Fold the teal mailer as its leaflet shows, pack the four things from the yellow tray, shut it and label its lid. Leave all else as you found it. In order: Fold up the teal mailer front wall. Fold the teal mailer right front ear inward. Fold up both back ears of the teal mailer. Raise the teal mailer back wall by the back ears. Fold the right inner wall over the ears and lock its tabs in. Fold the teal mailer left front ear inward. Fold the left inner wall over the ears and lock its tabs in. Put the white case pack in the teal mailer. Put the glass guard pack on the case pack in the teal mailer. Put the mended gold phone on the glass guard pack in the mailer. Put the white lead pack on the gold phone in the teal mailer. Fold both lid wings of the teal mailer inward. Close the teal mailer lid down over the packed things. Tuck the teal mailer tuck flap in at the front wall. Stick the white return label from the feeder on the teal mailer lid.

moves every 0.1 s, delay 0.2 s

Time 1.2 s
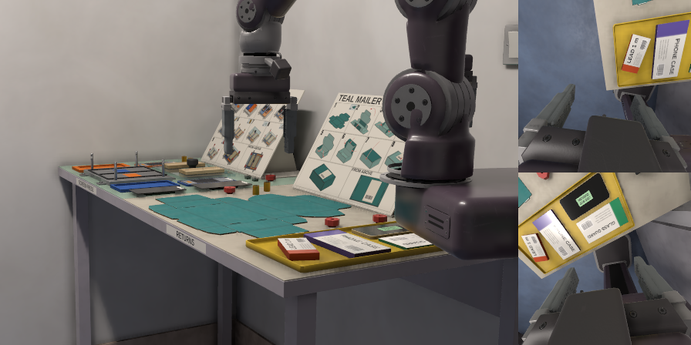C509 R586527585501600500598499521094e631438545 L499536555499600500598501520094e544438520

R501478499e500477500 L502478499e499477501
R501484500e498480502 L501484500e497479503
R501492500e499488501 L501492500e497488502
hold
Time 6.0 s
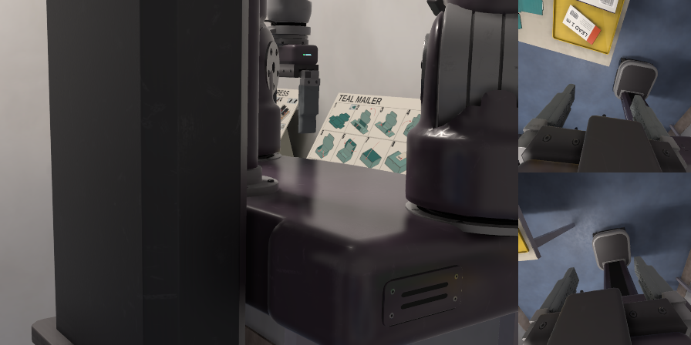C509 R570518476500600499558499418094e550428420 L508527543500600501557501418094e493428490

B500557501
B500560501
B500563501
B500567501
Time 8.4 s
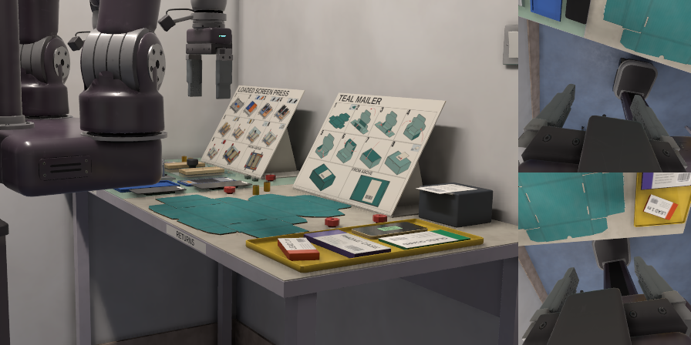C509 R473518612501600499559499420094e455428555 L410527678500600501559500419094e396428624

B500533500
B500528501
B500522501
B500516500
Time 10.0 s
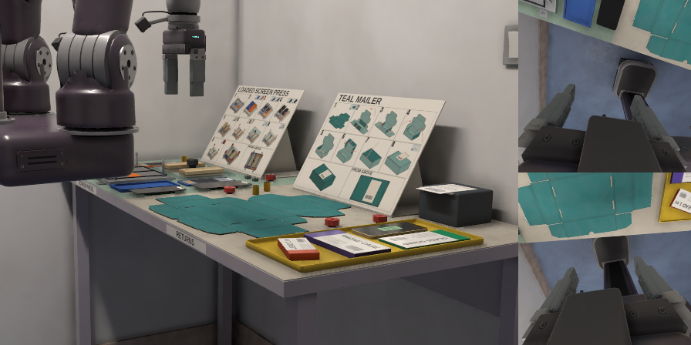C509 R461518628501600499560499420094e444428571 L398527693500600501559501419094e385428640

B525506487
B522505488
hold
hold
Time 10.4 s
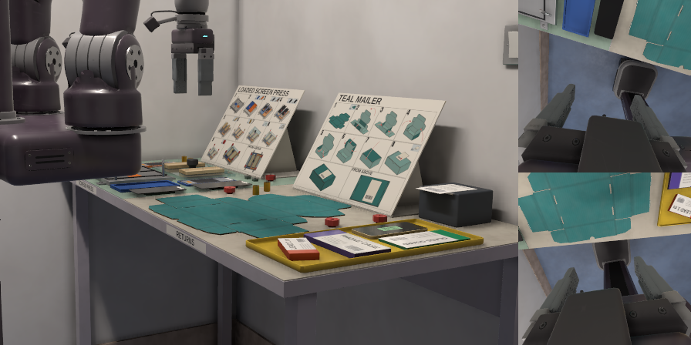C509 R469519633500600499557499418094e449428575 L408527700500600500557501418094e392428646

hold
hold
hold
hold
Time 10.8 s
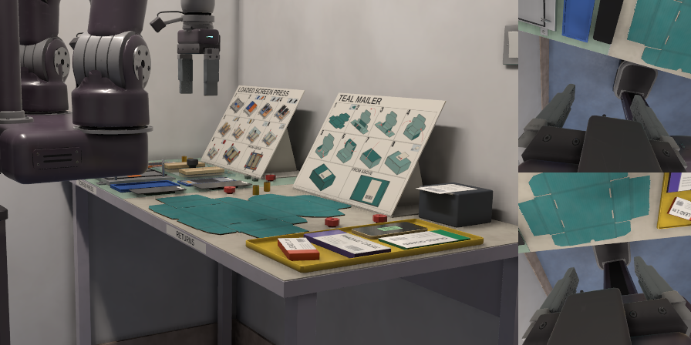C509 R468518631501600500557499418094e449428575 L407526699500600501557501418094e392428646

hold
hold
hold
L518513490500500500497
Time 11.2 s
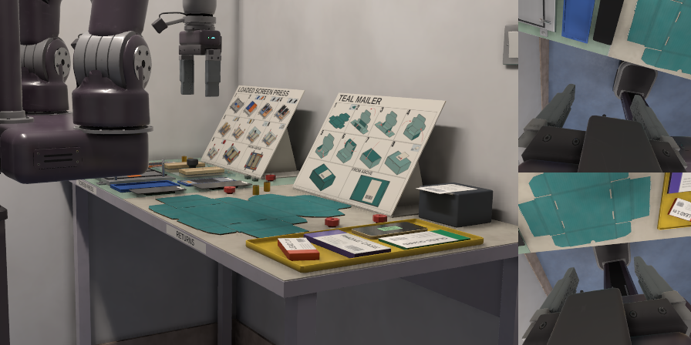C509 R469518632500600499557499418094e449428576 L408527700500600500557501418094e393428646

L539529484500500500494
L549536481
L549536481
L547535480
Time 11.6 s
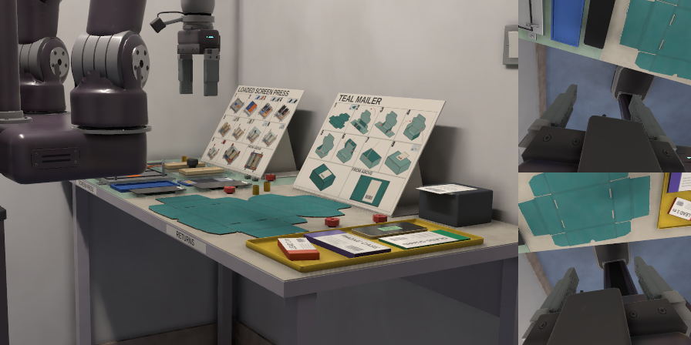C509 R469518632501600499557499418094e449428576 L421537695499600501557501418088e399431650

L547535480500500499495
L548536480
L548536481500500499497
L548536480
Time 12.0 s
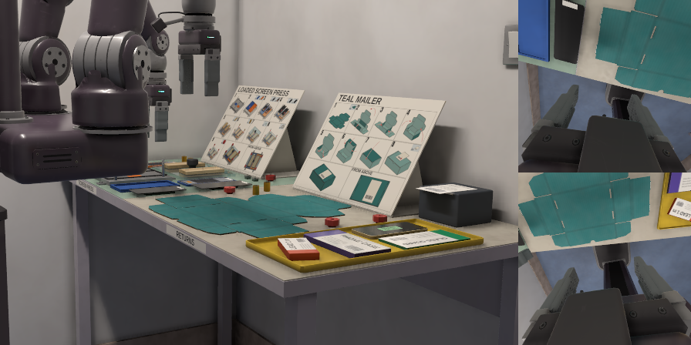C509 R469518632501600499557499418094e449428576 L441552688499600500557501418083e414439656

R499503498500498500500 L548536480
R498520496500486500500 L548536481
R496538494501473499500 L548536481500501499495
R495548492501467499500 L548536481
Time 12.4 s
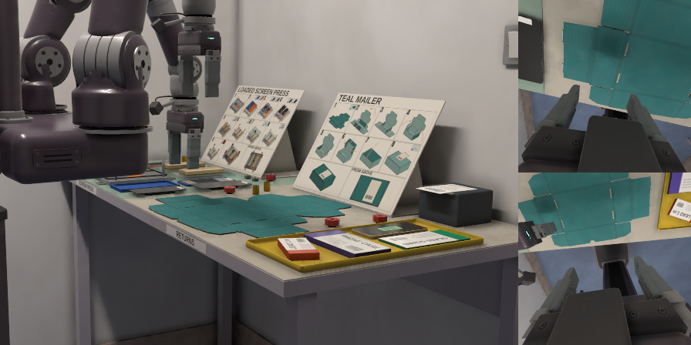C509 R469522632501600499563499422094e449429577 L461567681499600500557501418080e431451658

R495549492501466499500 L546536481
R495549492501465499500 L534533486
R495550492502465498500 L520529491
R495550492502466498500 L508523496
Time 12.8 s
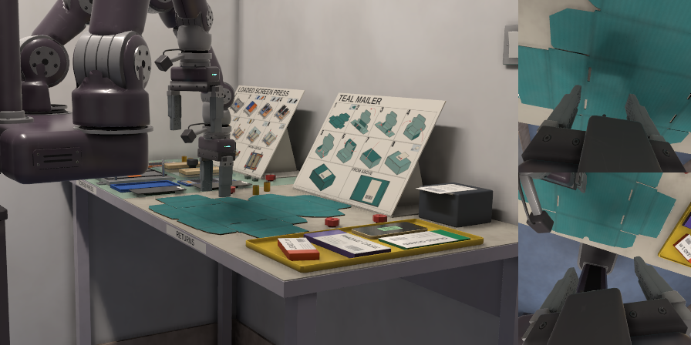C509 R467542629502600500592499461094e452434585 L479582674499600500556501417075e446467656

R495549492501466499497 L500517497
R495549492501465499500 L490511493
R497550494501466499500 L480511487
R497550494501466499500 L472511481
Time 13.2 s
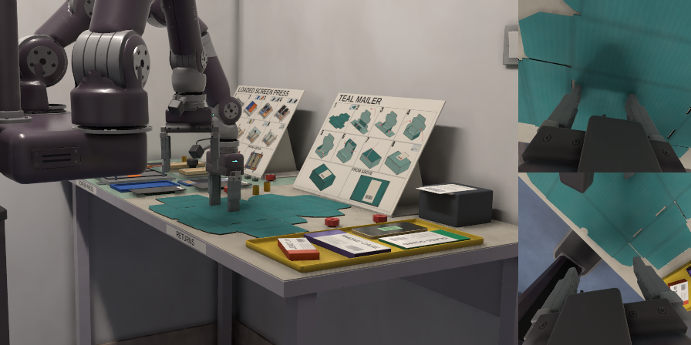C509 R465563626502600503599498511091e455444596 L481587673501600501556500417075e448471656

R495548493502467498500 L469511480
R495540494502476499500 L474511485
R497531496501486499500
R501489502500505500500 L502499501500500500500
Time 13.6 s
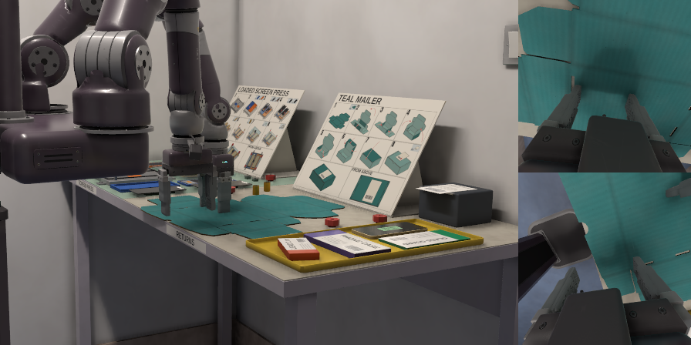C509 R463583623502600505585496553091e458458607 L474587668501600501556500417075e446467654

hold
hold
hold
hold
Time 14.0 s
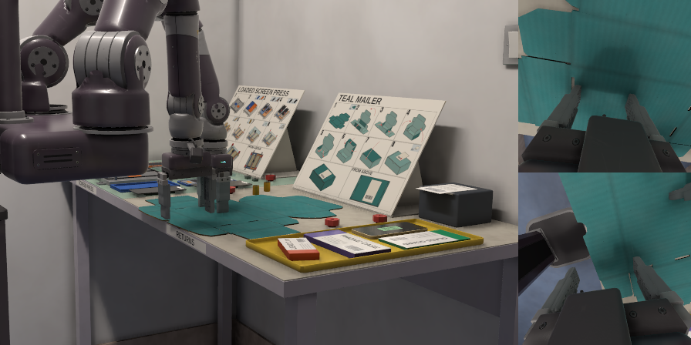C509 R464581624502600505587496549091e457456606 L474587668501600501556500417075e446467654

L499502499500499500500
R499499499 L499505499500499501500
L496505497
R500500500500499500500 L492505494
R500505501500494500500 L488505492
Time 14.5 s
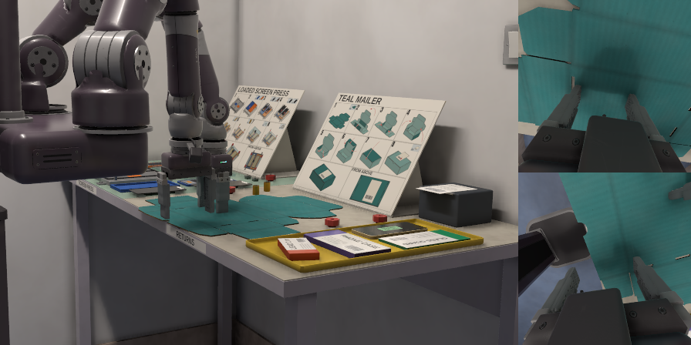C509 R463581624502600505587496549091e457456606 L474587668501600501556500417075e446468654

R499511501501490499500 L487505491499499501500
R498514501501492499500 L489505493
R498515500
R499512499500500500500
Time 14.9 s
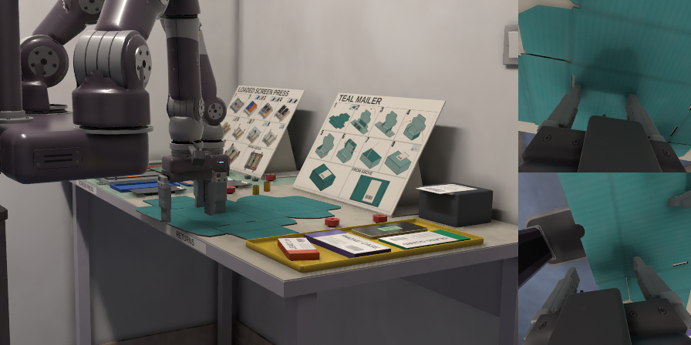C509 R463584625502600505582496557091e458460608 L472587667501600501557500418075e445466653

R500509499
hold
R499506499
hold
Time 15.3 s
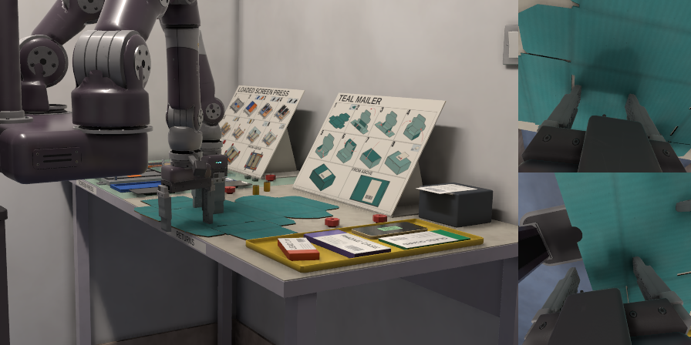C509 R463587625502600506582495558090e458462609 L472587666501600501557500418075e445467653

R499506499
hold
R499505499
R501501499499499500500 L495506497
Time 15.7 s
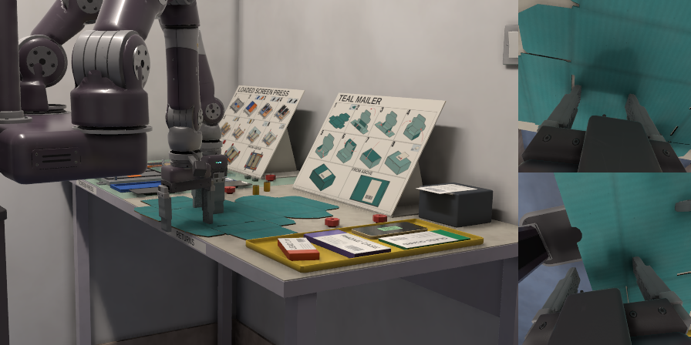C509 R463587625502600506582495557089e458463608 L472587666501600501557500418075e445467653

R502498499 L496507497
R505498501 L496508497
R508499504 L496509497
R508501505 L496510497
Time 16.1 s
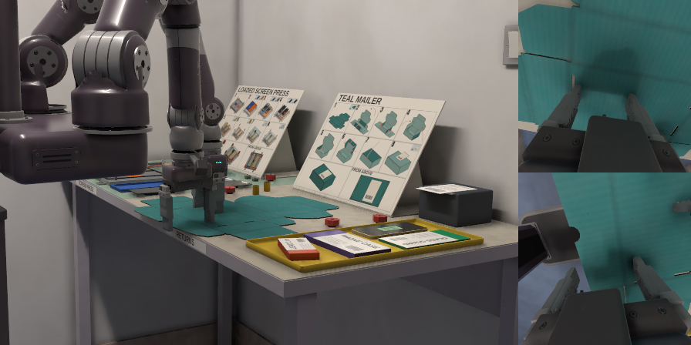C509 R464587625502600505581495558091e459462608 L472587666501600501557500418075e445466653

R505502504
R503500502
R503499502
R503498503
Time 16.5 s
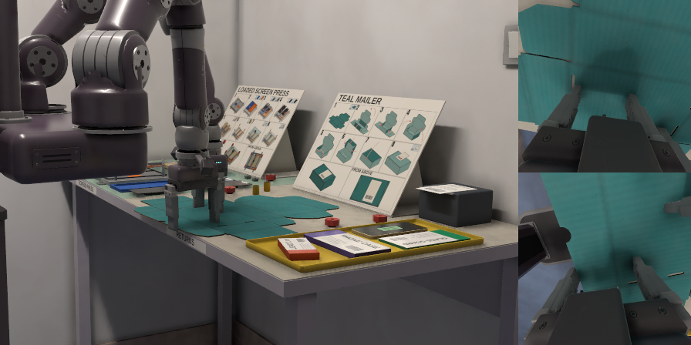C509 R467587627502600505581496558091e460463609 L472587666501600501557500418075e445467653

R504496503
R504493503501499500500
R503491503
R503489503
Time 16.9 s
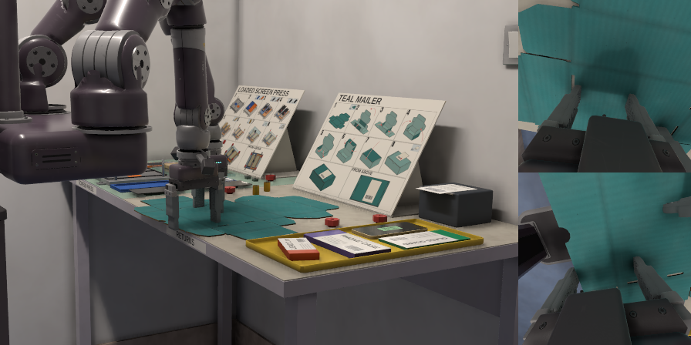C509 R467587627502600504581496558092e461462609 L472587666501600501557500418075e445467653

R504488504
R505487504
R506486505
R507485506 L495510497
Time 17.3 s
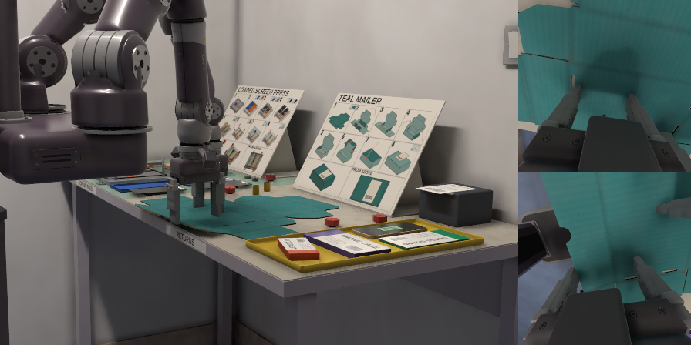C509 R468583627501600504581496559092e461459607 L472587666501600501558500418075e445467653

R508485507
R510485509
R512486510
R514489511
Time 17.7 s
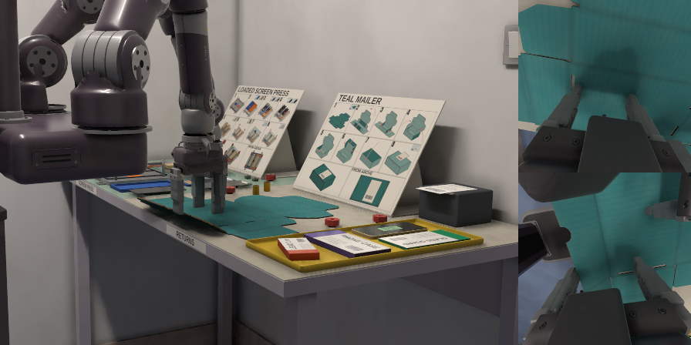C509 R470578628501600504581497559092e461455604 L472587666501600501558500418075e445467653

R515493513
R517499514
R519503515
R519503514
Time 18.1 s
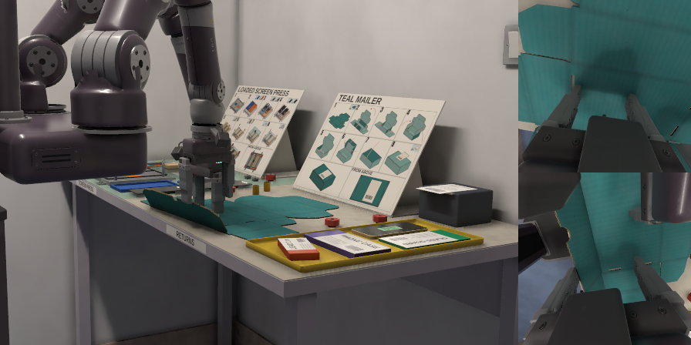C509 R475574632501600504581497559092e463455603 L472587666501600501558500418075e445467653

R518503514
R516505514
R516509514
R514512512
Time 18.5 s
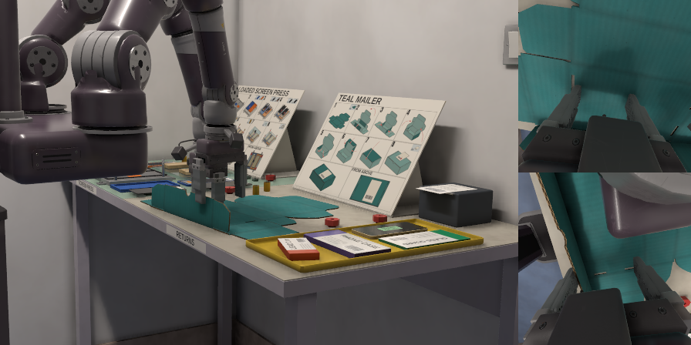C509 R482575638501600504581497559091e467458605 L472587666501600501558500418075e445467653

R512514510
R510515507
R508516506
R509519507
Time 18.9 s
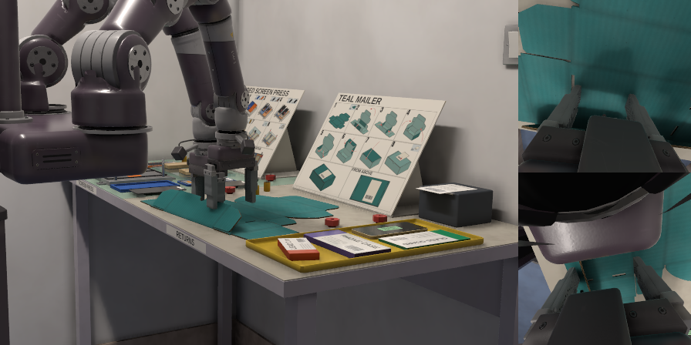C509 R487579641500600503581498559092e470464608 L472587666501600501558500418075e445467653

R509520507503500497497
R508518507
R508516506
R508515506
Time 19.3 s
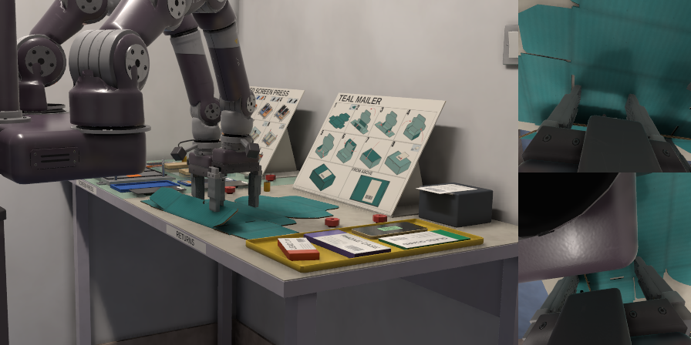C509 R488581642497600500581503559092e472467609 L472587666502600501558500418075e445467653

hold
hold
hold
hold
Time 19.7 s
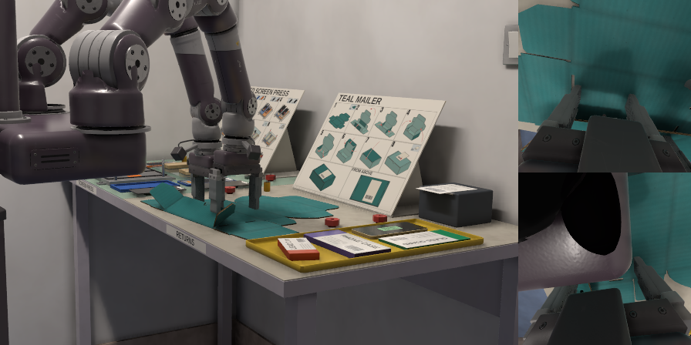C509 R488583643497600501581502559091e472468610 L472587666502600501558500418075e445467653

hold
hold
hold
hold
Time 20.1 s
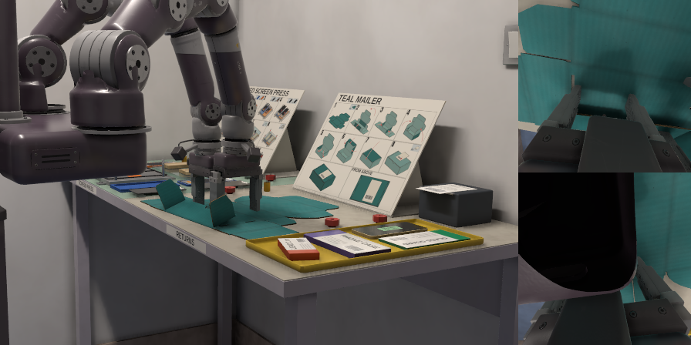C509 R489583643499600502581500559092e472468610 L472587666502600501558500418075e445467653

R500498501
R495488497
R489481493
R484480488
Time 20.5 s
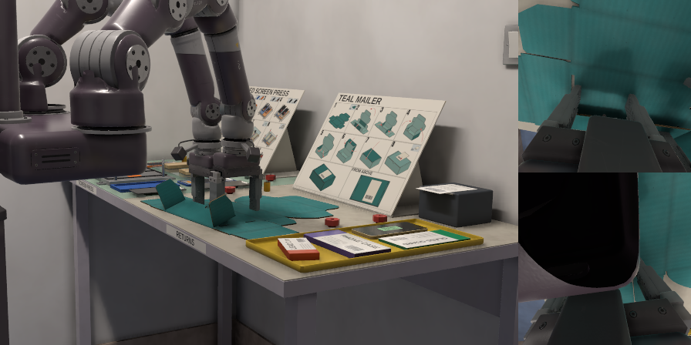C509 R488582642500600503581499559090e471465608 L472587666501600501558500418075e445467653

R481485485
R480493482500500500486
R482506474497501501500
R485519466495501501484
